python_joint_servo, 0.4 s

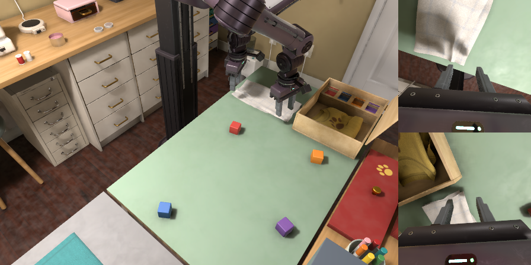R joints 82 16 -119 90 -53 -13 3, 443 -34 66, 11 7 -99, -35 -93 -10, 46. L joints 73 -1 -121 109 -68 -25 33, 212 -12 66, 0 4 -100, 22 -97 -4, 46. Torso joints 852. Base. Camera 688 -844 759, -44 54 -72, 79 62 -1
right.servo_j([1.423, 0.279, -2.083, 1.570, -0.920, -0.230, 0.058])
right.gripper.move(0.046)
left.servo_j([1.281, -0.021, -2.114, 1.903, -1.188, -0.435, 0.580])
left.gripper.move(0.046)
torso.move(0.852)
base.move(0.000, 0.000, 0.000)

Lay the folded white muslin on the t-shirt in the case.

right.servo_j([1.400, 0.327, -2.027, 1.615, -0.964, -0.260, 0.254])
left.servo_j([1.299, 0.129, -2.111, 2.009, -1.151, -0.487, 0.708])
